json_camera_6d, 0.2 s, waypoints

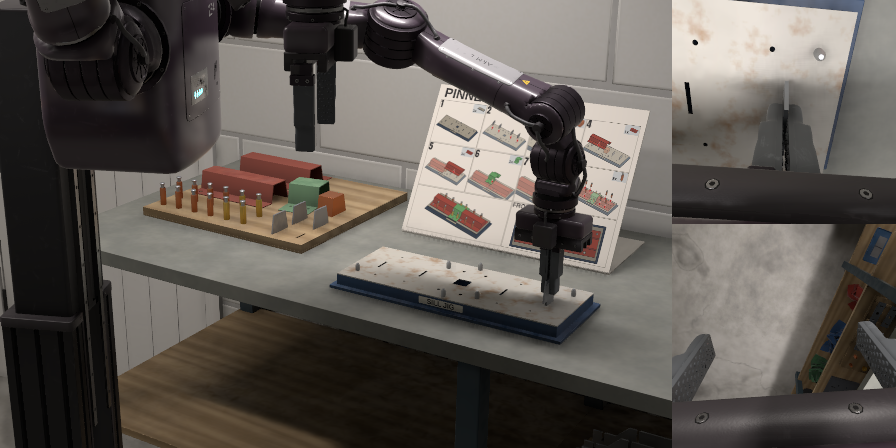R -22 -110 1260, 0 94 34, 18 -33 93, 110. L 340 97 1776, 1 94 34, 83 18 -52, 2. Base. Camera 746, -1 -94 -33
{"right": {"position": [-0.022, -0.110, 1.260], "rotation": [-0.984, -0.056, 0.170, 0.179, -0.331, 0.926], "gripper": 0.110}, "left": {"position": [0.340, 0.097, 1.776], "rotation": [0.551, -0.287, 0.784, 0.834, 0.176, -0.522], "gripper": 0.002}, "base": [0.000, 0.000, 0.000]}

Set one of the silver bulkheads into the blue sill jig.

{"right": {"position": [-0.023, -0.110, 1.260], "rotation": [-0.984, -0.055, 0.170, 0.179, -0.331, 0.927], "gripper": 0.110}, "left": {"position": [0.340, 0.103, 1.778], "rotation": [0.551, -0.287, 0.784, 0.834, 0.177, -0.522], "gripper": 0.001}, "base": [0.000, 0.000, 0.000]}
